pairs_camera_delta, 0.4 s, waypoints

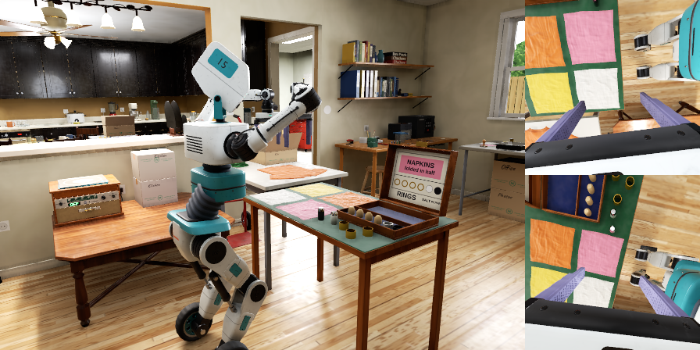R 173 -155 1726, 2 98 22, -82 14 -55, 128. L 31 -175 1931, 2 98 22, -82 14 -56, 128. Base. Camera 578, -2 -98 -21

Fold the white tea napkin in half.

R: position x=-1 y=+0 z=+0 rotation rx=-0.1 ry=+0.0 rz=+0.0 | L: position x=-1 y=+0 z=+0 rotation rx=+0.0 ry=+0.0 rz=-0.1 | base forward=+4 left=+0 turn_left=-1.8
